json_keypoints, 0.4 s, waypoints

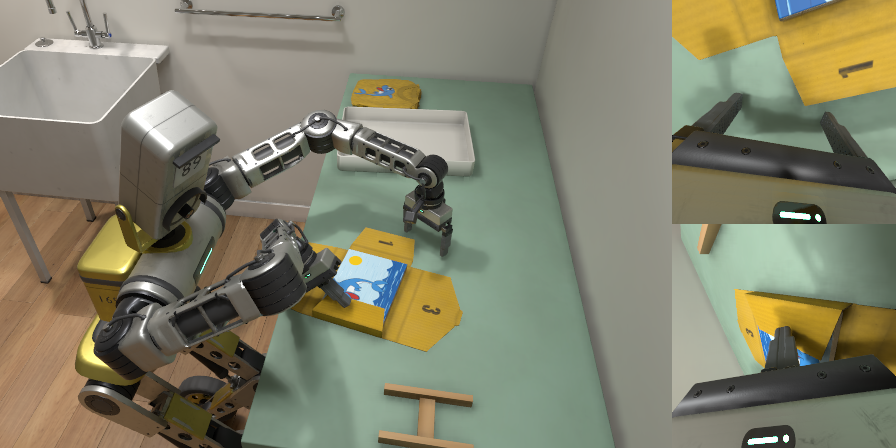R 389 57 835, 70 -15 -69, -70 0 -71, 0. L 560 294 828, 4 2 -100, -76 65 -2, 110. Base. Camera 506 -746 1777, -12 74 -66, 99 16 -1
{"right": {"points": [304.8, 74.6, 918.3, 396.4, 57.0, 842.1, 382.4, 57.0, 827.8]}, "left": {"points": [555.1, 292.2, 947.9, 510.0, 336.2, 826.9, 609.2, 252.1, 829.2]}, "base": [0.0, 0.0, 0.000]}

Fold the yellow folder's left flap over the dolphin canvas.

{"right": {"points": [306.6, 73.9, 912.2, 396.5, 57.1, 833.8, 382.1, 57.2, 819.9]}, "left": {"points": [553.3, 281.8, 933.6, 508.2, 325.8, 812.6, 607.4, 241.7, 814.9]}, "base": [-0.2, 0.0, 0.000]}
